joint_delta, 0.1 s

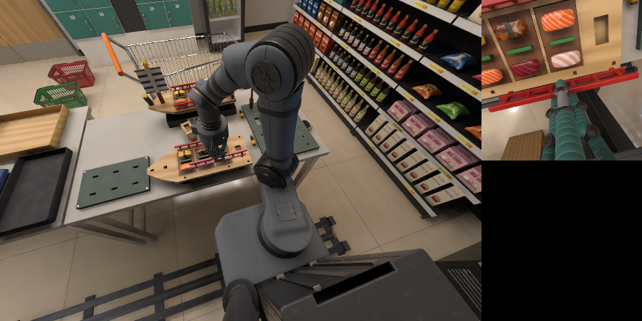R joints 10 -48 3 133 -14 51 -4, 400 118 131, 0 -1 -100, 49 -87 1, 16. Torso joints 724. Base. Camera 5 148 727, 50 -16 -85, -30 -95 0

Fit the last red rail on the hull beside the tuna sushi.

R446497552490520445570484 B500500500
